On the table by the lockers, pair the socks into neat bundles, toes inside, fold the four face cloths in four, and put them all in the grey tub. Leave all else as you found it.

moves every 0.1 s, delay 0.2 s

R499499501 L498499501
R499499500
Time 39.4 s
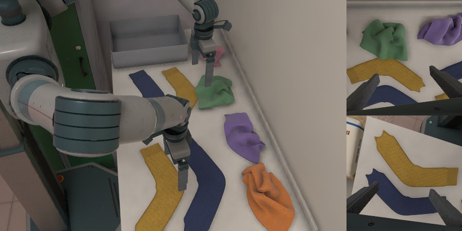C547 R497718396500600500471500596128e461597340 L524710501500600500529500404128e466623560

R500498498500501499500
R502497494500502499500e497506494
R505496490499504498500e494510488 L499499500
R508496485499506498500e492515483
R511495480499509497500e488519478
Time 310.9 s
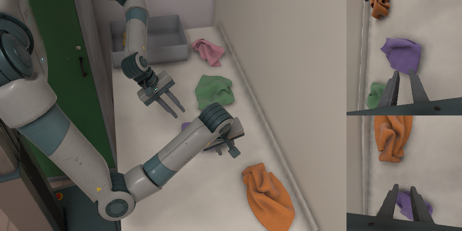C547 R540724421522592532407530478031e456697364 L503728468554584496421550464024e457646550

hold
hold
R499499500
hold
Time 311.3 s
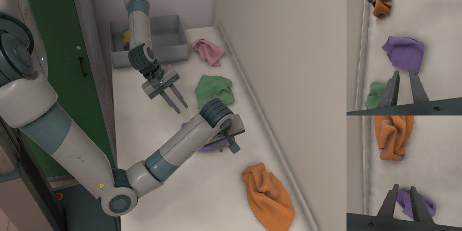C547 R541724423523592531407530480031e457697366 L505726470551586493419545463024e456643554

R501500506500500500503 L503500502500499501503
R505500516500501500500 L510500504500498502500
R510502531499502500504 L521501506499496504508
R514506545498504501500e516495542 L532504508499493506500
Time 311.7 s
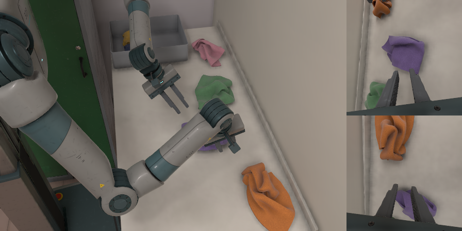C547 R541724425523592531407530480034e458697367 L506727471550586494419545462027e456643554

R515510554498505501503e516495550 L538508509498491507504
R512515557498506501500e512495552 L539512508498490508500
R508520553498506500500 L536518504497490508500
R503525546498506500500 L532524501497491508500
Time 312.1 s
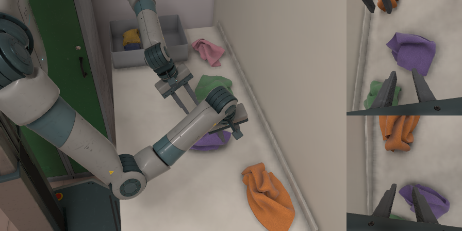C547 R546727438523593528406528483041e462696377 L516729473545589496419539456039e458641551

R500527537498505500500 L525527498497492507500e511509473
R498525527499504500500 L519524497498494506500e508510476
R498518518499503500500 L513518498498496504500e506508482
R498510509
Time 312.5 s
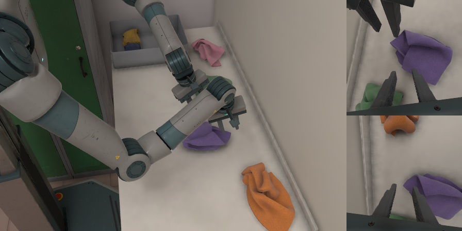C547 R548737454524594524404527489041e463695393 L528738473536593498421529446039e463643542

hold
hold
hold
hold
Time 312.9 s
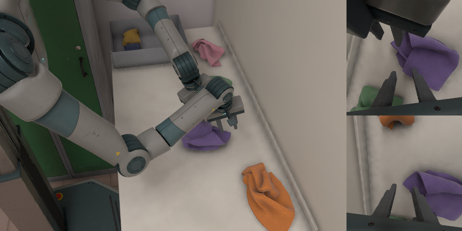C547 R548739456524594524404527490041e463696395 L530741472534594497421527444039e463645540

hold
hold
R499499500 L499499499
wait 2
R501506501500500501500 L502505500499500503500
R503514503499500503500 L504512501497501507500
